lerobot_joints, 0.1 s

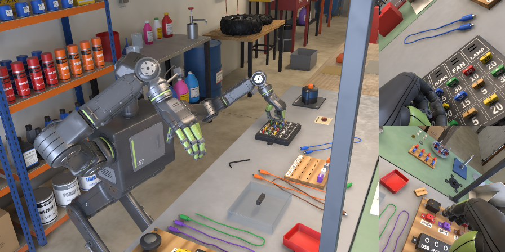R joints 136 38 -84 97 -81 100 -120, 419 -145 1185, 0 0 -100, 100 0 0, 96, tips 15 -12 123, 21 106 124, 4 106 125, -13 107 122, -28 104 102. L joints -35 62 76 90 76 -94 -20, 255 655 897, -7 -2 -100, -99 -16 7, 0, tips 17 -38 106, 20 -50 105, 7 -44 68, -10 -42 60, -22 -41 55. Torso joints 290. Base. Camera 1031 -796 1676, -61 67 -44, 76 65 -5
{"right_j1.pos": 136.0, "right_j2.pos": 37.7, "right_j3.pos": -84.1, "right_j4.pos": 96.7, "right_j5.pos": -81.5, "right_j6.pos": 100.5, "right_j7.pos": -119.8, "right_grip.pos": 100, "right_thumb_x.pos": 15.0, "right_thumb_y.pos": -12.0, "right_thumb_z.pos": 123.1, "right_index_x.pos": 21.1, "right_index_y.pos": 105.6, "right_index_z.pos": 124.2, "right_middle_x.pos": 4.0, "right_middle_y.pos": 106.3, "right_middle_z.pos": 125.3, "right_ring_x.pos": -12.5, "right_ring_y.pos": 106.7, "right_ring_z.pos": 121.6, "right_little_x.pos": -28.1, "right_little_y.pos": 104.4, "right_little_z.pos": 102.2, "left_j1.pos": -34.6, "left_j2.pos": 62.0, "left_j3.pos": 76.4, "left_j4.pos": 90.2, "left_j5.pos": 75.6, "left_j6.pos": -94.5, "left_j7.pos": -19.6, "left_grip.pos": 0, "left_thumb_x.pos": 17.2, "left_thumb_y.pos": -38.1, "left_thumb_z.pos": 105.6, "left_index_x.pos": 19.9, "left_index_y.pos": -49.5, "left_index_z.pos": 104.7, "left_middle_x.pos": 6.5, "left_middle_y.pos": -43.9, "left_middle_z.pos": 67.6, "left_ring_x.pos": -9.6, "left_ring_y.pos": -41.8, "left_ring_z.pos": 60.4, "left_little_x.pos": -21.7, "left_little_y.pos": -40.6, "left_little_z.pos": 54.8, "t1.pos": 290.3, "forward.pos": 0.0, "left.pos": 0.0, "turn_left.pos": 0.0}

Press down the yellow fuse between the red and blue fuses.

{"right_j1.pos": 136.0, "right_j2.pos": 37.4, "right_j3.pos": -84.2, "right_j4.pos": 96.4, "right_j5.pos": -81.5, "right_j6.pos": 100.5, "right_j7.pos": -119.8, "right_grip.pos": 100, "right_thumb_x.pos": 14.9, "right_thumb_y.pos": -12.0, "right_thumb_z.pos": 123.1, "right_index_x.pos": 21.1, "right_index_y.pos": 105.6, "right_index_z.pos": 124.3, "right_middle_x.pos": 3.9, "right_middle_y.pos": 106.3, "right_middle_z.pos": 125.3, "right_ring_x.pos": -12.6, "right_ring_y.pos": 106.7, "right_ring_z.pos": 121.6, "right_little_x.pos": -28.2, "right_little_y.pos": 104.3, "right_little_z.pos": 102.2, "left_j1.pos": -34.7, "left_j2.pos": 60.8, "left_j3.pos": 74.1, "left_j4.pos": 89.2, "left_j5.pos": 75.4, "left_j6.pos": -93.5, "left_j7.pos": -20.6, "left_grip.pos": 0, "left_thumb_x.pos": 17.4, "left_thumb_y.pos": -39.8, "left_thumb_z.pos": 105.5, "left_index_x.pos": 20.0, "left_index_y.pos": -49.3, "left_index_z.pos": 106.5, "left_middle_x.pos": 6.5, "left_middle_y.pos": -44.0, "left_middle_z.pos": 67.5, "left_ring_x.pos": -9.6, "left_ring_y.pos": -41.8, "left_ring_z.pos": 60.5, "left_little_x.pos": -21.5, "left_little_y.pos": -40.6, "left_little_z.pos": 54.9, "t1.pos": 289.8, "forward.pos": 0.0, "left.pos": 0.0, "turn_left.pos": 0.0}
